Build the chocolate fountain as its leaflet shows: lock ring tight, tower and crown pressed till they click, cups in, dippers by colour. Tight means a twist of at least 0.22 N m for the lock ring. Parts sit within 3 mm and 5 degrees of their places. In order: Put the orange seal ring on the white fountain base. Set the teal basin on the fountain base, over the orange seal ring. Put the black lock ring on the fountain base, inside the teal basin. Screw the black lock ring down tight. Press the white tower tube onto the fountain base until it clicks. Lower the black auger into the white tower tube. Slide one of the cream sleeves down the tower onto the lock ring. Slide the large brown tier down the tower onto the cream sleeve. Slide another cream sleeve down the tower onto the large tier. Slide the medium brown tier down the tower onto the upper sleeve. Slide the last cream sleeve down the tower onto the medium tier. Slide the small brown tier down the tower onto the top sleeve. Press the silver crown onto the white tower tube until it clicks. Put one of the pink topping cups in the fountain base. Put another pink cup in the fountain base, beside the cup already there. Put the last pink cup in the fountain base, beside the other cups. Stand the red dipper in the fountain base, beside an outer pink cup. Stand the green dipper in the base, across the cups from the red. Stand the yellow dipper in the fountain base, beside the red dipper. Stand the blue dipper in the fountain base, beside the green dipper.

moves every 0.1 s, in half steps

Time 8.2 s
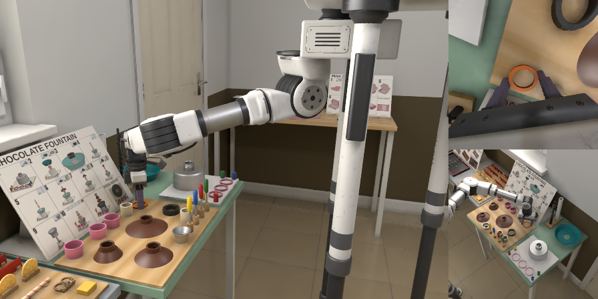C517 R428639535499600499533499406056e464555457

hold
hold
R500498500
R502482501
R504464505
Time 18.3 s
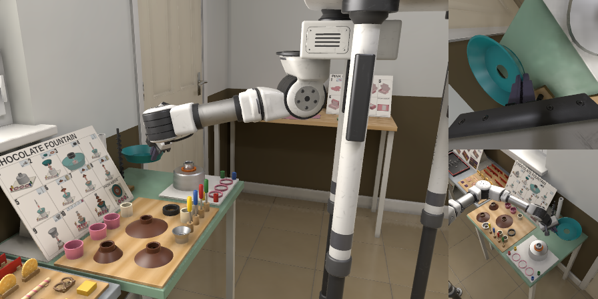C517 R431614590465586538557552436002e461553478

R583464455503502499500
R590470451
R594474449e506500452
R595476450501500498500
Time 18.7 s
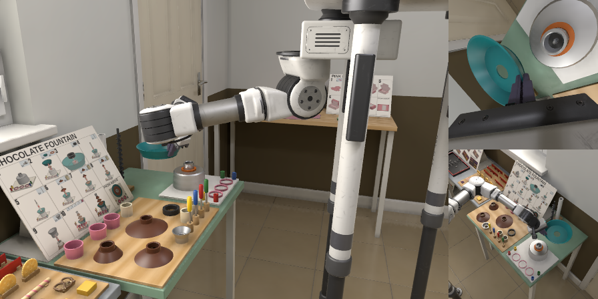C517 R451607579466585539556552436002e462552467

R595478450
R593484451501502498500
R587494452
R577504458
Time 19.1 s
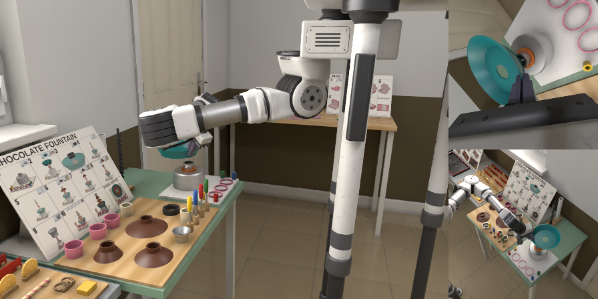C517 R471603569467585541556553436002e463552459

R553518474
R529524487503502499500
R510518495
hold
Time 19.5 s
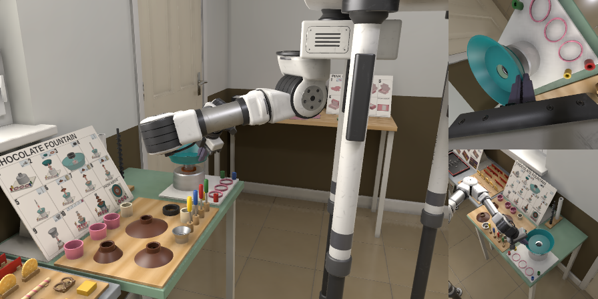C517 R478607565467585542556553436002e464555456

hold
hold
R500508500
R500516500
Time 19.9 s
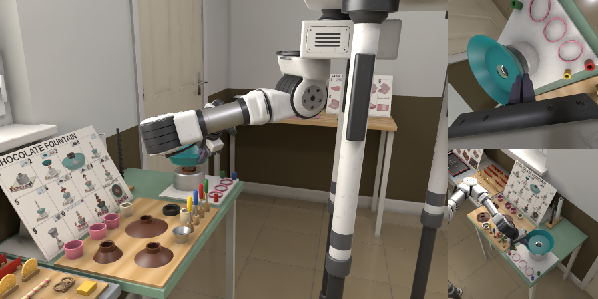C517 R478609565467585542556553436002e464555456

R499516502
R499514502
R500514500
R501516498
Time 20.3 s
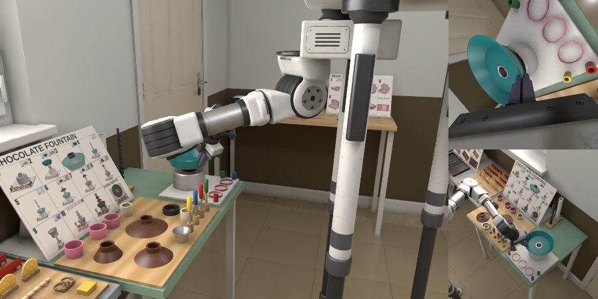C517 R478612565467585542556553436002e465557456

R501520498
R500522500
R500518500
R500512500
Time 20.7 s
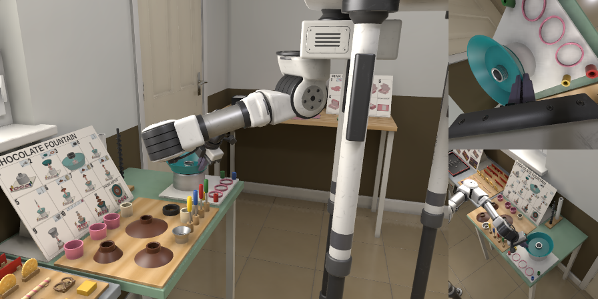C517 R478616565467585542556553436002e465559456

R500506500
hold
hold
R500502500498500499518
hold
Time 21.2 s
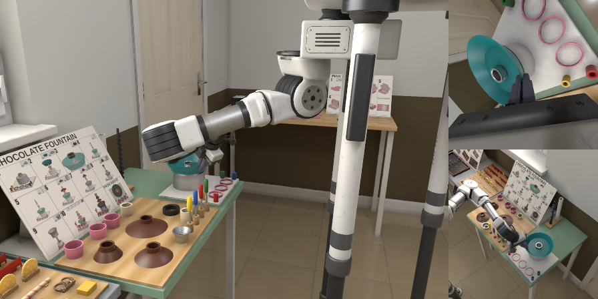C517 R478617565467585542556553436002e466560456

hold
hold
hold
hold
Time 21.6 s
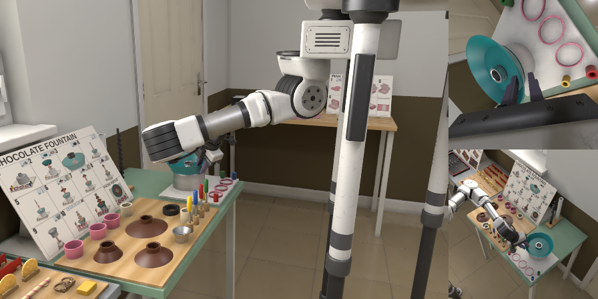C517 R478617565467585541556553436020e466560456

R502492497
R509478489
R511466478498498499500
R509460466496496495500e503482476
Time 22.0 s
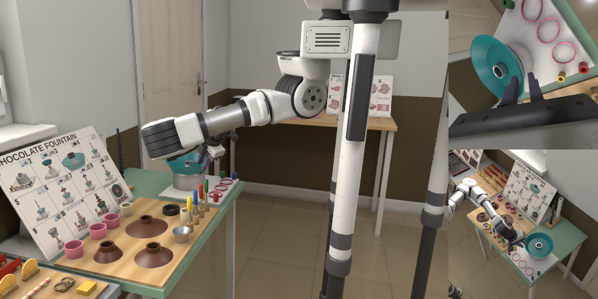C517 R480612561468586540557552436020e465557455

R491474448488492488540e506478459
R467500427481488481540e513476443
R448520415478486478540
R440528413477484477540
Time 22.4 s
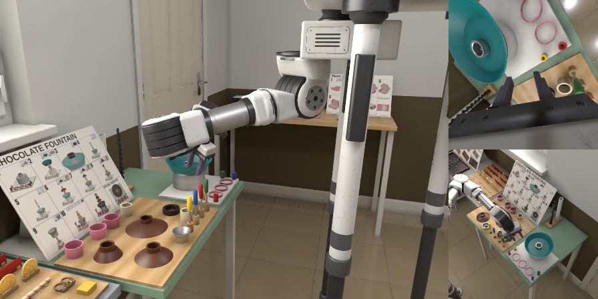C517 R472613545477594526569534436049e468553443

R440530413476484478530
R443534417478484478500
R449538422478486478500
R454542433479486480500e508502486
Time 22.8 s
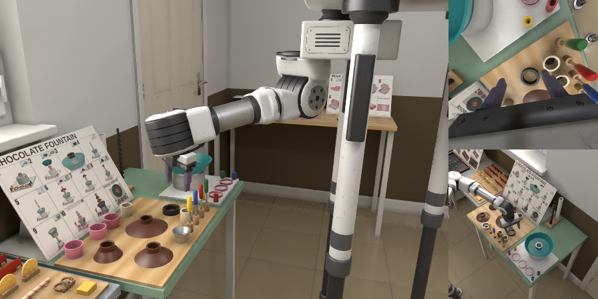C517 R462619529490599510579514440072e472549434

R467540450482488484500
R483534471487492487500
R493524489492496493500
hold
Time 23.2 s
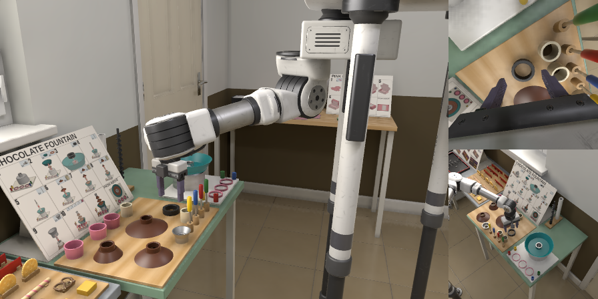C517 R457626522500600500583500445072e472550435

R500502500
hold
hold
R500516500
R500532500
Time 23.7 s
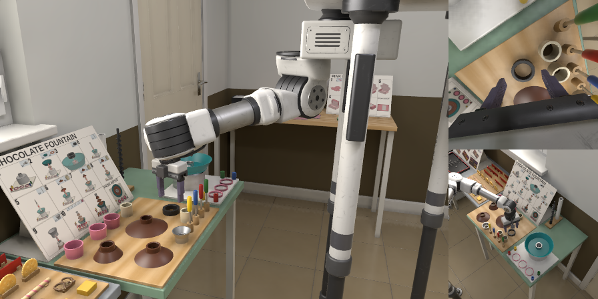C517 R457628522499600499583500445072e472551435

R500540500
R498540499
R500536500
R500528500
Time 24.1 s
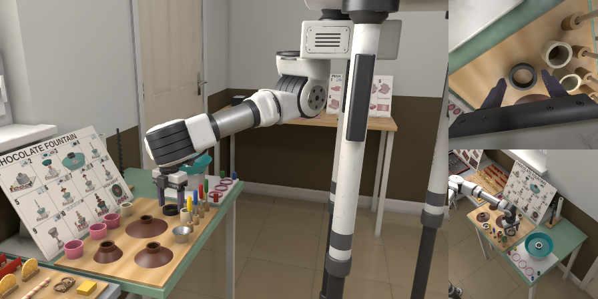C517 R457637522500600499583500445072e472555436

R500516500
hold
hold
R500500500500500500470
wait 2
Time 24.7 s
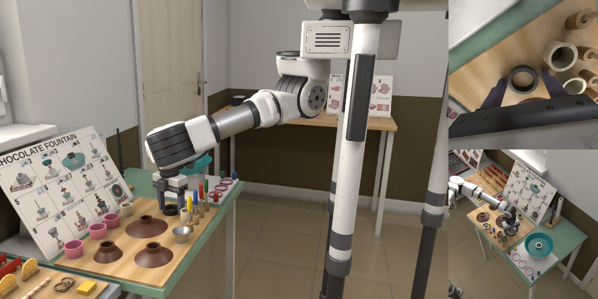C517 R457639522500600499583500445072e473556436

hold
hold
hold
R500496500
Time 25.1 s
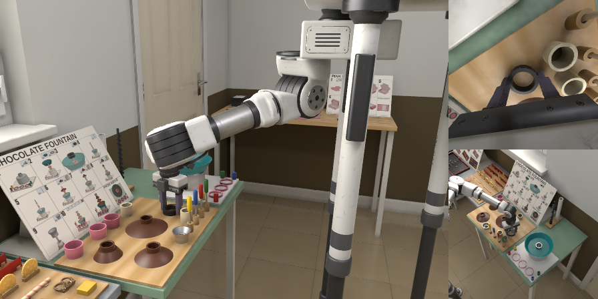C517 R457639522500600499583500445055e473556436

R500482500500498500500
R500462500500496500500
R500440500500492500500e499478495
R499426502500488500500e499472490
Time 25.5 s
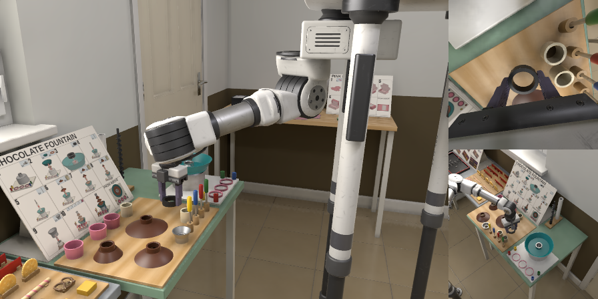C517 R457629522499600499586500449055e472553435

R502436504500488500500e497474498
R501456505500490500500e496482502
R500478504
hold
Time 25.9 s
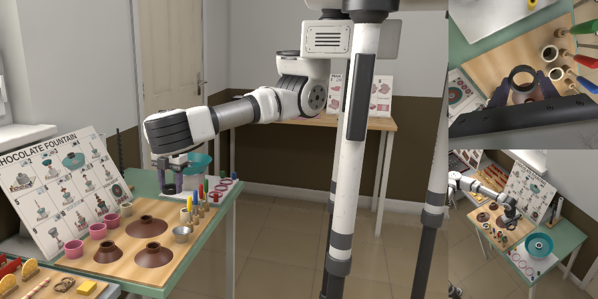C517 R457620523499600500589501454055e472548435

R500500500
hold
R500498500
R501486503500496500500
R500470507500492500500
R504452524500488500500
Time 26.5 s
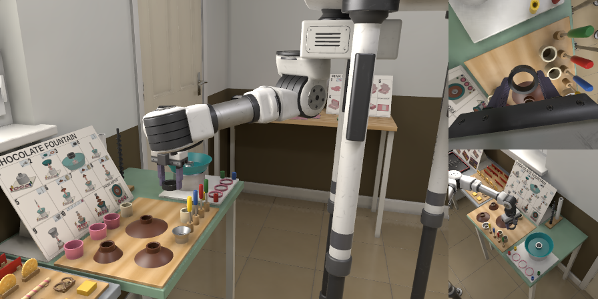C517 R457616524499600500591501458055e471547435

R508442545498482499500
R511450567498480499500
R514466585500478500500
R516480594502478501500e469502586
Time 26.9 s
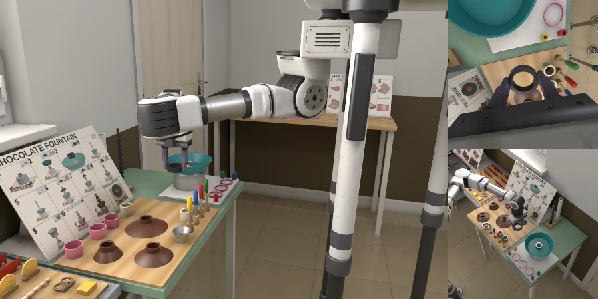C517 R460606540499600499596501472055e465543448

R518488597500480500500e473506596
R517494599500482500500e478506599
R516496598502482501500e485504598
R515500595502482501500
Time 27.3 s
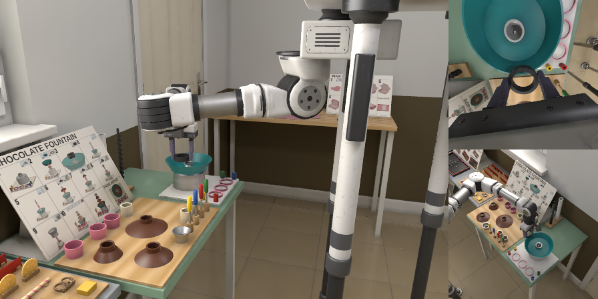C517 R463605561499600499599501486055e460544469

R517504592502482501500
R515514584502482501500
R512522570502482501500
R508526545500486500500
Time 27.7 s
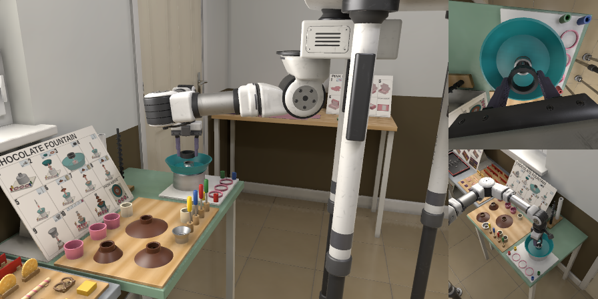C517 R466608578499600499600501500055e460546487

R504524521500490500500
R500516507
hold
hold
hold
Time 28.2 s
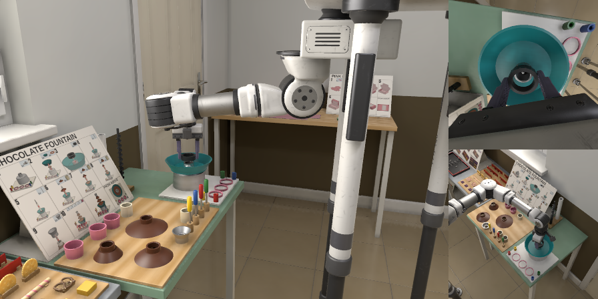C517 R466611580499600499600501503055e461547490

hold
R500508500
R502516501502500501500
R502518501
R500514500
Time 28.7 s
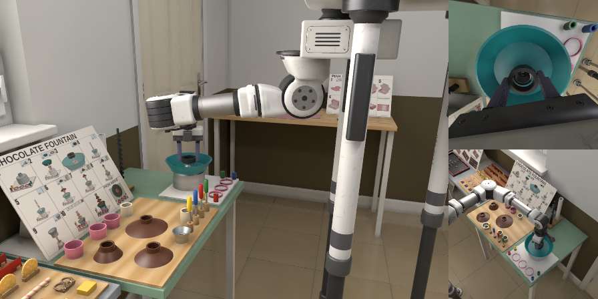C517 R467614580499600500600501503055e461549490

R498514499
R500514500
R500514500
R500512500
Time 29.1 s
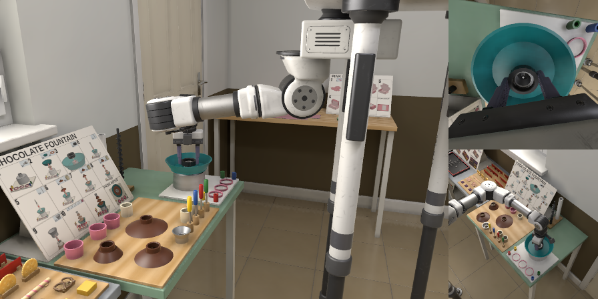C517 R466617580498600500600502503055e461550490

hold
hold
R500504500500542500500
R500504500500586500500
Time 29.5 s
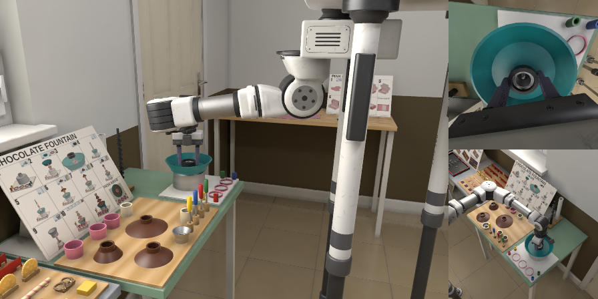C517 R466617580499600500600501491055e461550490

R500504500499600502500e499494502
R500504500499602502500
R500504500499602502500
R500504500499602502500
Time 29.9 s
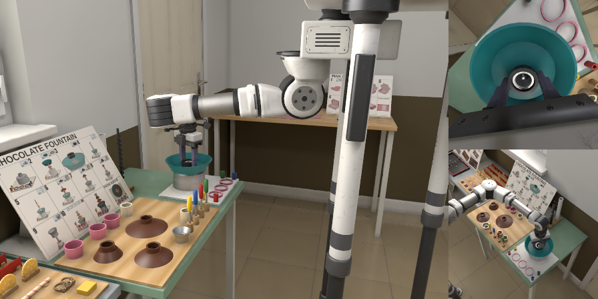C517 R466617580499600500573501431055e461547490

R500504500501602503500
R500504500501604503500
R499504502501604503500
R499504502501602503500
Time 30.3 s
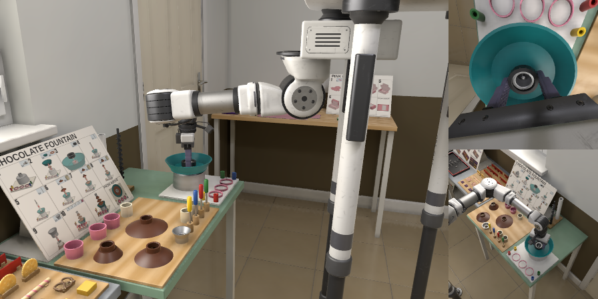C517 R466618580499600500495500400055e461544491

R499504502501602503500
R499504502501602503500e500498500
R499504502502602501500
R499504502502604501500
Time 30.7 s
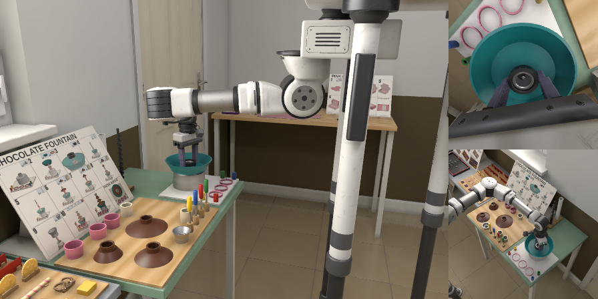C517 R466618580499600500428499431055e460543491

R499504502501604503500
R501504503502596501514
R501504503502560501510
hold
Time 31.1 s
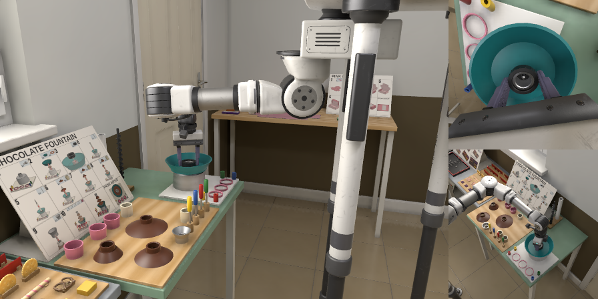C517 R466618580499600500401499488055e460541492

hold
hold
hold
R500500500500494500500
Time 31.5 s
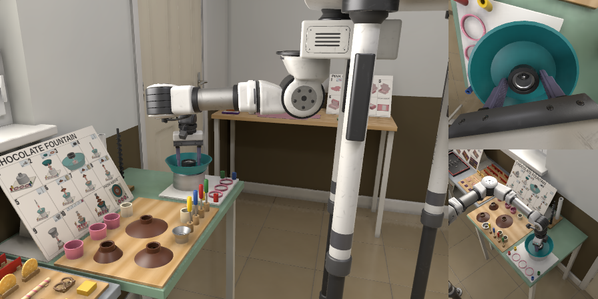C517 R466618580499600500401499489065e460541492

R500500500500456500500
R500500500500414500500
R500500500500396500500e500512496
R500500500500392500500
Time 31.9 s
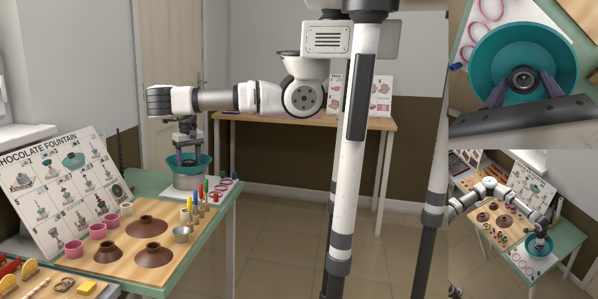C517 R466618580499600500420499440065e460543492

R500500500501390498500
R500500500501392498500
R500500500500392500500
R500500500500392500500e501514498
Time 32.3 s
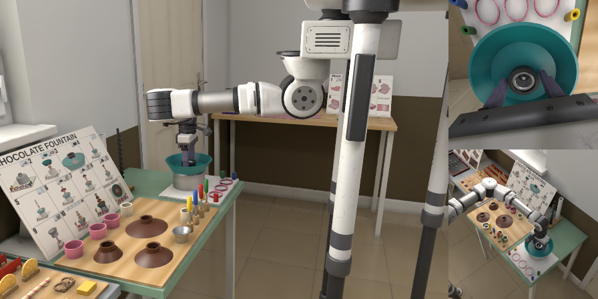C517 R466618580498600500489500401065e461544491

R500500500501392498500
R500500500501392498500
R500500500500392500500
R500500500500392500500e502516497
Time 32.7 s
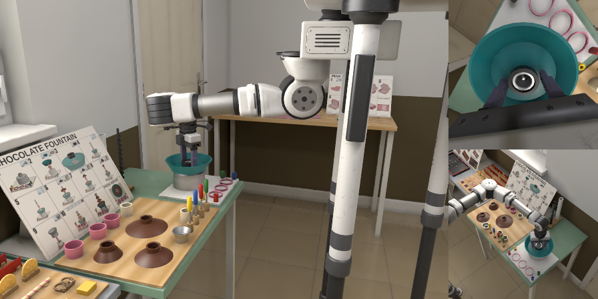C517 R466618580499600500565501424065e461547491

R500500500501392498500
R498500499501392498500
R498500499500390500500
R500500500500390500500e503518499
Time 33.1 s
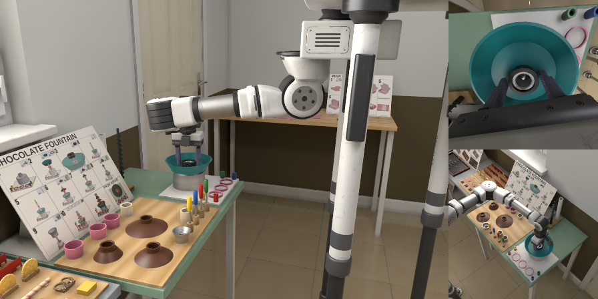C517 R466618580499600500600501497065e461550490

R502500501500392500500
R500500500501392498500
R500500500501392498500
R500502500500392500500e505524499
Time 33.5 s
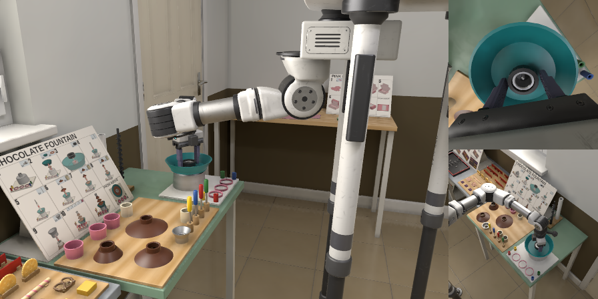C517 R466618580499600500571501571065e462554490

R500500500500392500500
R500500500501392498500
R500500500501392498500
R500500500500392500500
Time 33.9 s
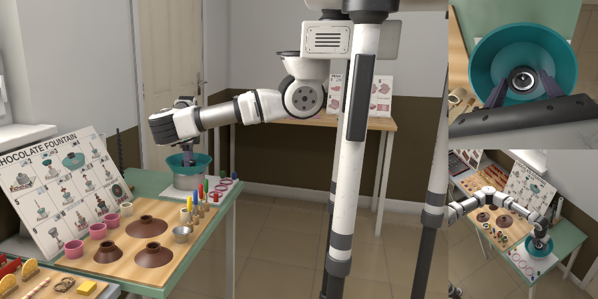C517 R466618580499600501496499600065e463559489

R500500500498392499500
R500500500500392500500e510530503
R499500502500392500500
R500500500501400498500
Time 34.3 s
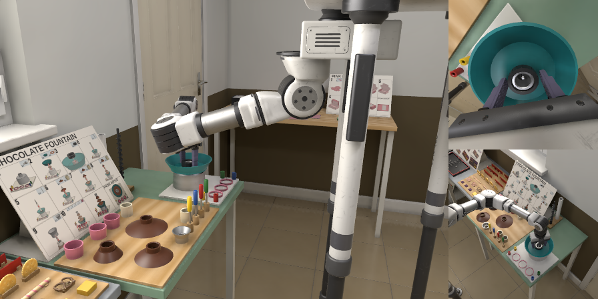C517 R466618580498600500425499566065e465565490

R500500500501438498500
R500502500500478500500
hold
R500500500
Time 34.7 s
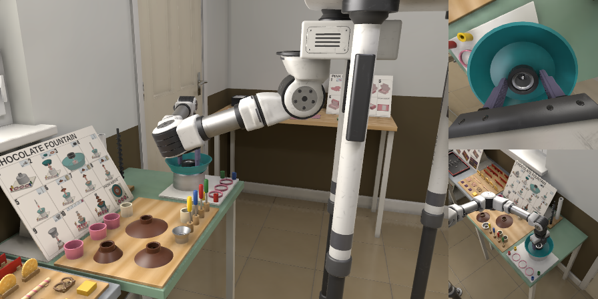C517 R466618580499600500409499542065e466567490

R500498500500500500495
R500498500498500499500
R501498498
R500498500498500499505
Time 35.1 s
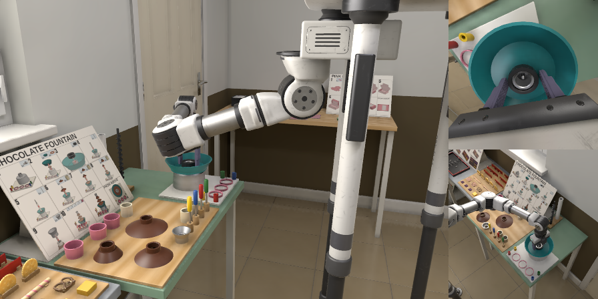C517 R467618580499600499409499542060e465566490

hold
R500500500
R501500498500500500482
hold
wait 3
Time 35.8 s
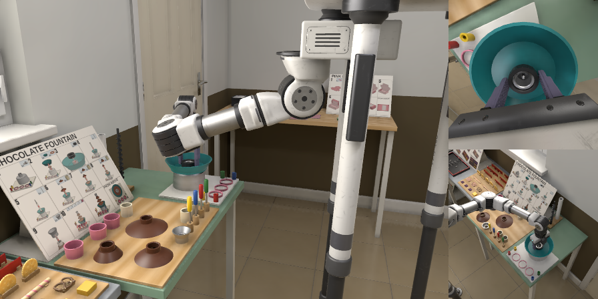C517 R467618580499600499409500542060e465566490

hold
hold
hold
R500500500500508500500
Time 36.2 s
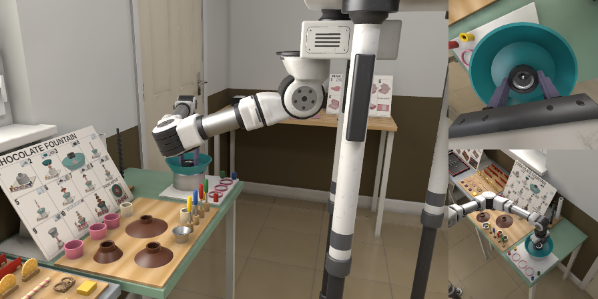C517 R466618580499600499409500542055e465566490

R500502500500546500500
R500502500500586500500
R500502500500604500500
R500502500500606500500
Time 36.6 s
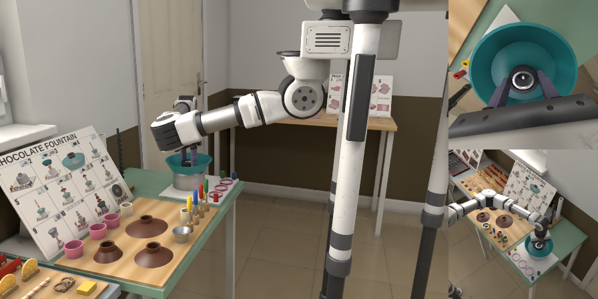C517 R466618580499600499444500583055e464562490

R500502500500606500500
R500502500500608500500
R500502500500608500500
R500502500500608500500
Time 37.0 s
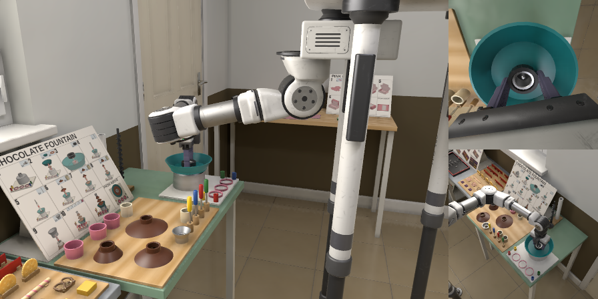C517 R466618580499600499511501599055e463557490

R500502500500606500500e497488501
R500502500500606500500
R502502501501608498500
R502502501499608497500
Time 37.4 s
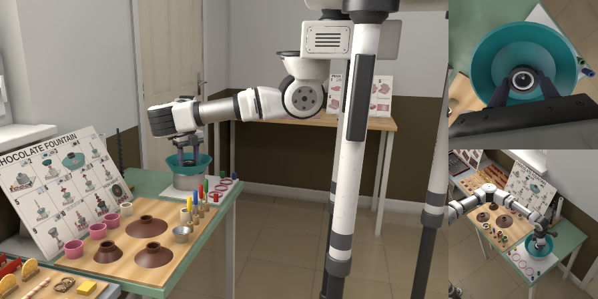C517 R466618580499600499580502561055e462553490

R502502501498608499500
R502502501501608498500
R502502501499608497500
R502502501499606497500
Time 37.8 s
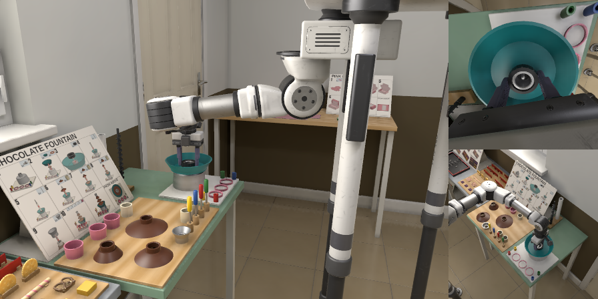C517 R466618580499600499596501474055e461549491

R502502501499606497500e500494504
R502502501499608497500
R502502501499608497500
R502502501499608497500
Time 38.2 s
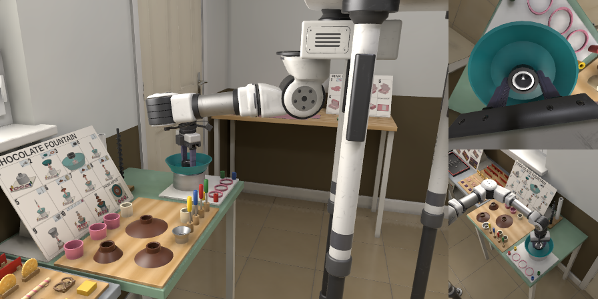C517 R466618580498600499547500412055e461547491

R502502501498608499500
R502502501498608499500
R502502501498606499500
R502502501498606499500e501500503
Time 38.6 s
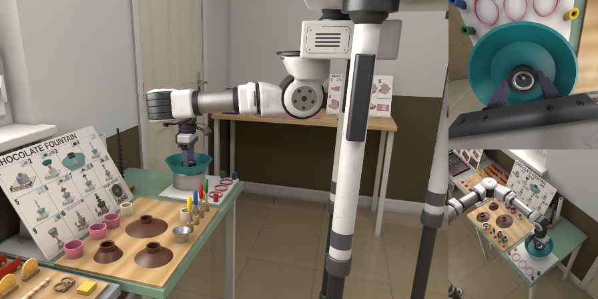C517 R466618580499600500478499402055e461544491

R502502501498608499500
R502502501498608499500
R503502499498608499500
R503502499498600499515
